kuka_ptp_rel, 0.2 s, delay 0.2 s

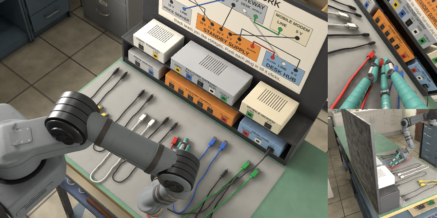R joints 32 36 102 102 76 89 -142, 537 -195 20, 91 28 -32, 31 9 95, 17. Torso joints 910. Base. Camera -137 -605 1257, 48 37 -80, 64 -77 4

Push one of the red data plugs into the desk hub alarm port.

PTP_REL {A1 -0.65, A2 1.28, A3 -4.39, A4 5.73, A5 -0.22, A6 0.09, A7 -1.48}
GRIP(0.0)
